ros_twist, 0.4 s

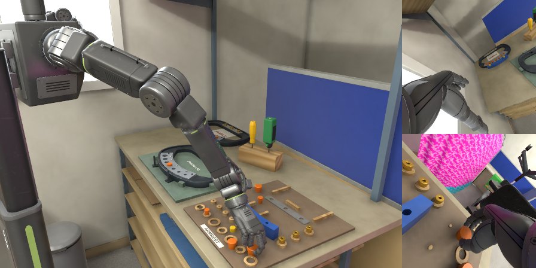R 315 -650 35, 0 0 -100, -12 -99 0, 24, tips 12 21 105, 20 58 105, 6 58 105, -8 33 51, -17 33 46. L 383 400 489, 0 0 -100, -100 0 0, 81, tips 13 10 103, 18 -89 104, 3 -90 105, -11 -90 102, -24 -88 86. Base. Camera -247 -1087 609, 62 71 -33, 74 -67 -2

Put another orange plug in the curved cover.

right_twist: {linear: {x: 0.004, y: 0.018, z: 0.083}, angular: {x: 0.00, y: 0.00, z: 0.04}}
right_gripper: {position: 0.009}
right_thumb: {thumb_x: 0.000, thumb_y: 0.000, thumb_z: 0.000}
right_index: {index_x: 0.000, index_y: 0.000, index_z: 0.000}
right_middle: {middle_x: -0.002, middle_y: -0.003, middle_z: 0.000}
right_ring: {ring_x: 0.000, ring_y: 0.000, ring_z: -0.004}
right_little: {little_x: -0.001, little_y: 0.003, little_z: -0.004}
left_twist: {linear: {x: 0.000, y: 0.000, z: 0.000}, angular: {x: 0.00, y: 0.00, z: 0.00}}
left_gripper: {position: 0.081}
left_thumb: {thumb_x: 0.000, thumb_y: 0.000, thumb_z: 0.000}
left_index: {index_x: 0.000, index_y: 0.000, index_z: 0.000}
left_middle: {middle_x: 0.000, middle_y: 0.000, middle_z: 0.000}
left_ring: {ring_x: 0.000, ring_y: 0.000, ring_z: 0.000}
left_little: {little_x: 0.000, little_y: 0.000, little_z: 0.000}
cmd_vel: {linear: {x: 0.000, y: 0.000}, angular: {z: 0.000}}
